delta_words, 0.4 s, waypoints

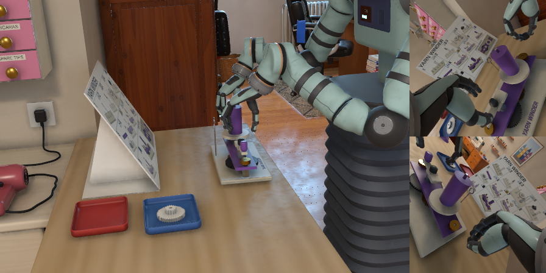R 51 429 1391, 0 100 0, -91 0 -42, 10, tips 13 27 104, 21 49 106, 5 51 106. L 72 400 1176, 0 100 -1, 97 0 -25, 47, tips 13 -10 105, 20 -69 105, 5 -69 105. Base. Camera 529, -2 34 94, 100 6 0

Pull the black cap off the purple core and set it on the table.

R left 3 down 73 away 27 tipaway 0 close 10t501517494i498493497m499491496 L left 1 down 6 away 10 tipaway 1 open 1t500500500i500500500m500500500 B500500500
